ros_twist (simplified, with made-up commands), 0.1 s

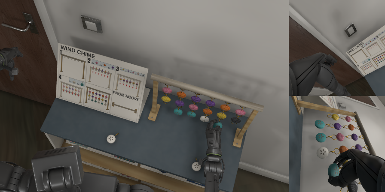R 505 -482 881, 84 -38 -39, 55 54 64, 33, tips 12 16 104, 20 61 105, 5 61 105, -8 35 47, -18 35 43. L 478 308 1237, 0 0 -100, -100 0 0, 81, tips 13 10 103, 18 -89 104, 3 -90 105, -11 -90 102, -24 -88 86. Base. Camera -169 -264 2455, 44 7 -90, 15 -99 0

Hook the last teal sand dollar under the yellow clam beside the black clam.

right_twist: {linear: {x: 0.002, y: 0.000, z: -0.017}, angular: {x: 0.00, y: 0.00, z: 0.00}}
right_gripper: {position: 0.018}
right_thumb: {thumb_x: 0.000, thumb_y: 0.000, thumb_z: 0.000}
right_index: {index_x: 0.000, index_y: 0.000, index_z: 0.000}
right_middle: {middle_x: 0.000, middle_y: 0.000, middle_z: 0.000}
right_ring: {ring_x: 0.000, ring_y: 0.000, ring_z: 0.000}
right_little: {little_x: 0.000, little_y: 0.000, little_z: 0.000}
left_twist: {linear: {x: 0.000, y: 0.000, z: 0.000}, angular: {x: 0.00, y: 0.00, z: 0.00}}
left_gripper: {position: 0.081}
left_thumb: {thumb_x: 0.000, thumb_y: 0.000, thumb_z: 0.000}
left_index: {index_x: 0.000, index_y: 0.000, index_z: 0.000}
left_middle: {middle_x: 0.000, middle_y: 0.000, middle_z: 0.000}
left_ring: {ring_x: 0.000, ring_y: 0.000, ring_z: 0.000}
left_little: {little_x: 0.000, little_y: 0.000, little_z: 0.000}
cmd_vel: {linear: {x: 0.000, y: 0.000}, angular: {z: 0.00}}
